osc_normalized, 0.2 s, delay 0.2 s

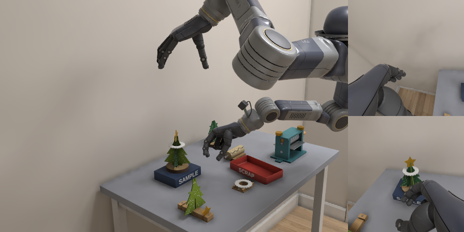R 479 114 125, 13 63 -77, 98 -18 2, 36, tips 15 21 125, 24 73 126, 6 73 126, -10 40 66, -21 39 60. L 461 309 472, 14 -8 -99, -86 -51 -8, 96, tips 15 12 123, 21 -106 124, 4 -106 125, -13 -107 122, -28 -104 102. Base. Camera -92 1168 652, 54 -78 -31, -83 -56 -4

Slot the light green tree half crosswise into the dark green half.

[-0.084, 0.251, -0.034, -0.007, 0.001, 0.014, 0.24, 0.000, 0.000, 0.000, 0.000, 0.000, 0.000, 0.000, 0.000, 0.000, 0.000, 0.000, 0.000, 0.000, 0.000, 0.000, 0.000, 0.000, 0.000, 0.000, 0.000, 0.000, -1.00, 0.000, 0.000, 0.000, 0.000, 0.000, 0.000, 0.000, 0.000, 0.000, 0.000, 0.000, 0.000, 0.000, 0.000, 0.000, 0.000, 0.000, 0.000]
